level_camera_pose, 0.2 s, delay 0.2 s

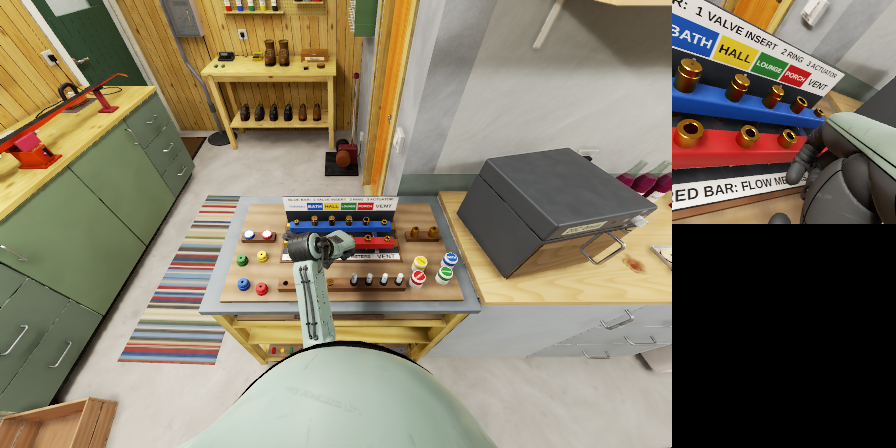R 3 711 466, 5 100 5, 67 -7 74, 19, tips 22 29 129, 23 83 131, 8 53 89, -13 49 79. Base. Head 7 49. Camera 1680, 0 75 66, 100 0 0
R501678366505600505567493574019t500500500i500500500m500500500r500500500 B500500500 E500500

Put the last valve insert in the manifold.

R496685350503600505557494582019t500499500
